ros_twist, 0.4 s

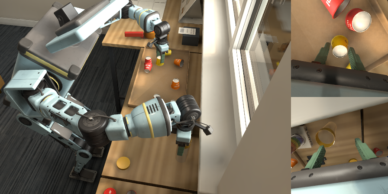R 658 -301 173, -1 1 -100, 0 -100 -1, 78. L 491 372 45, -1 1 -100, -53 85 1, 49. Base. Camera 614 -846 1002, -12 67 -73, 98 17 0

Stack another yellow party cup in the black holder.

right_twist: {linear: {x: 0.000, y: 0.000, z: 0.000}, angular: {x: 0.00, y: 0.00, z: 0.00}}
right_gripper: {position: 0.078}
left_twist: {linear: {x: 0.000, y: 0.000, z: 0.000}, angular: {x: 0.00, y: 0.00, z: 0.00}}
left_gripper: {position: 0.042}
cmd_vel: {linear: {x: 0.000, y: 0.000}, angular: {z: 0.000}}
